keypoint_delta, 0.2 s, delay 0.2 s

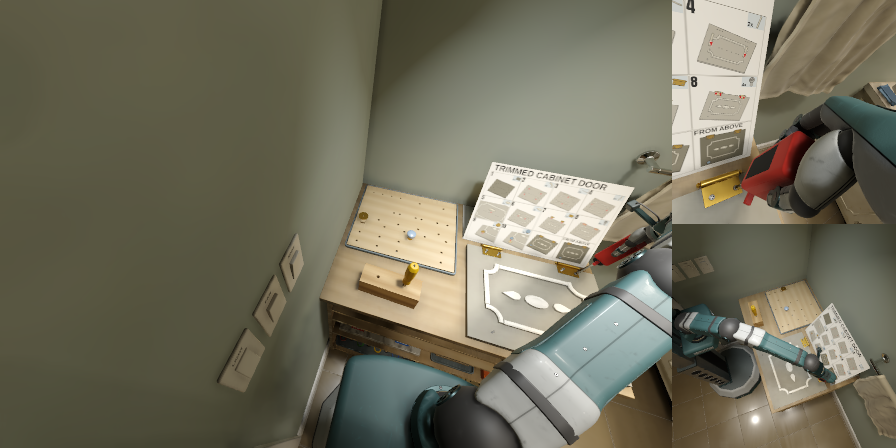R 831 621 408, -15 98 9, 93 12 34, 35, tips 4 20 123, 22 69 125, 5 72 125. Base. Camera 816, 0 78 63, 100 0 0

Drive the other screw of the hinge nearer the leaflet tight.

R496496510520504486490500483t526544482i498479493m499480492 B500500500
